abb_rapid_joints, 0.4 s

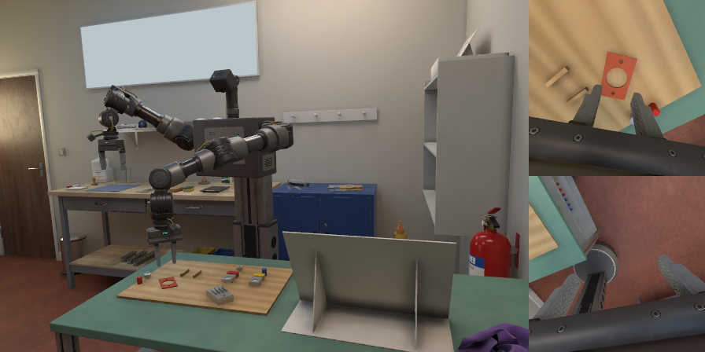R joints 141 46 -130 115 -76 30 151, 454 -366 390, 0 0 -100, 0 -100 0, 110. L joints 85 -7 -119 39 -67 18 12, 639 72 91, 0 0 -100, 77 -63 0, 42. Torso joints 869. Base. Camera 1630 1006 557, -87 -47 -14, -47 88 -4
T_ROB_R: MoveAbsJ [141.0,45.8,-130.3,115.1,-75.8,29.9,150.7], vmax, fine, tool0;
T_ROB_R: g_MoveTo 110.0;
T_ROB_L: MoveAbsJ [85.1,-7.1,-119.3,39.0,-67.2,18.3,11.7], vmax, fine, tool0;
T_ROB_L: g_MoveTo 41.8;
Set_torso [869.3];
Set_base [0.0,0.0,0.0];

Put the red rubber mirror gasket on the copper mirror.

T_ROB_R: MoveAbsJ [141.1,46.1,-130.4,115.1,-75.9,29.9,150.4], vmax, fine, tool0;
T_ROB_L: MoveAbsJ [84.6,-7.6,-119.8,38.0,-66.9,18.6,11.5], vmax, fine, tool0;
T_ROB_L: g_MoveTo 45.8;
